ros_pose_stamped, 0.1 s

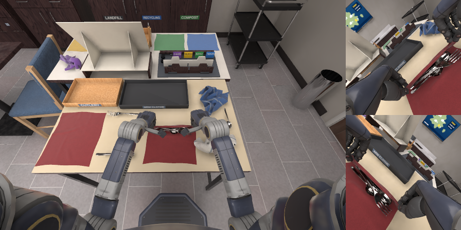R 477 -104 63, 12 3 -99, 97 21 12, 0, tips 15 38 125, 21 49 125, 4 47 125, -12 47 122, -28 49 110. L 473 103 55, 12 -2 -99, -97 20 -12, 0, tips 15 -41 125, 21 -54 126, 4 -50 126, -13 -47 122, -28 -49 110. Base. Head 0 56. Camera 104 0 707, 56 0 -83, 0 -100 0
right_pose: {position: {x: 0.4768, y: -0.1042, z: 0.0626}, orientation: {x: 0.626, y: 0.777, z: 0.048, w: 0.038}}
right_gripper: {position: 0.0000}
right_thumb: {thumb_x: 0.0147, thumb_y: 0.0384, thumb_z: 0.1245}
right_index: {index_x: 0.0206, index_y: 0.0491, index_z: 0.1252}
right_middle: {middle_x: 0.0042, middle_y: 0.0473, middle_z: 0.1250}
right_ring: {ring_x: -0.0123, ring_y: 0.0469, ring_z: 0.1219}
right_little: {little_x: -0.0281, little_y: 0.0489, little_z: 0.1096}
left_pose: {position: {x: 0.4729, y: 0.1026, z: 0.0548}, orientation: {x: -0.632, y: 0.773, z: -0.045, w: 0.038}}
left_gripper: {position: 0.0000}
left_thumb: {thumb_x: 0.0154, thumb_y: -0.0410, thumb_z: 0.1253}
left_index: {index_x: 0.0214, index_y: -0.0541, index_z: 0.1263}
left_middle: {middle_x: 0.0039, middle_y: -0.0502, middle_z: 0.1261}
left_ring: {ring_x: -0.0130, ring_y: -0.0475, ring_z: 0.1218}
left_little: {little_x: -0.0279, little_y: -0.0490, little_z: 0.1095}
base: {forward: 0.0000, left: 0.0000, turn_left: 0.000}
head: {pan: 0.000, tilt: 0.979}

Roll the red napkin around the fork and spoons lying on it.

right_pose: {position: {x: 0.4681, y: -0.1052, z: 0.0611}, orientation: {x: 0.626, y: 0.777, z: 0.056, w: 0.048}}
right_thumb: {thumb_x: 0.0170, thumb_y: 0.0546, thumb_z: 0.1185}
right_index: {index_x: 0.0198, index_y: 0.0401, index_z: 0.1216}
right_middle: {middle_x: 0.0045, middle_y: 0.0439, middle_z: 0.1231}
right_ring: {ring_x: -0.0123, ring_y: 0.0476, ring_z: 0.1219}
right_little: {little_x: -0.0280, little_y: 0.0488, little_z: 0.1096}
left_pose: {position: {x: 0.4662, y: 0.1025, z: 0.0533}, orientation: {x: -0.631, y: 0.772, z: -0.056, w: 0.045}}
left_thumb: {thumb_x: 0.0162, thumb_y: -0.0593, thumb_z: 0.1185}
left_index: {index_x: 0.0203, index_y: -0.0439, index_z: 0.1229}
left_middle: {middle_x: 0.0041, middle_y: -0.0449, middle_z: 0.1238}
left_ring: {ring_x: -0.0130, ring_y: -0.0474, ring_z: 0.1218}
left_little: {little_x: -0.0278, little_y: -0.0489, little_z: 0.1095}
base: {forward: 0.0001, left: 0.0000, turn_left: 0.000}
